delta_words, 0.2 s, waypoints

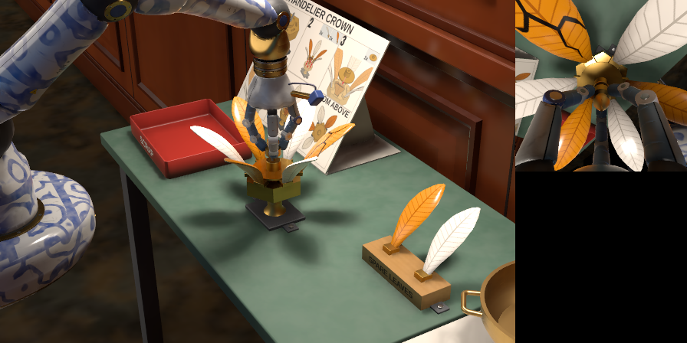R 1 745 1407, 0 100 0, -86 0 -51, 23, tips 0 -19 146, 17 9 146, -16 10 145. Base. Camera 1694, -2 49 87, 100 4 0

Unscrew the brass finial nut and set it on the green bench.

R up 8 tipaway 0 close 15t500514493i483489490m516492491 B500500500
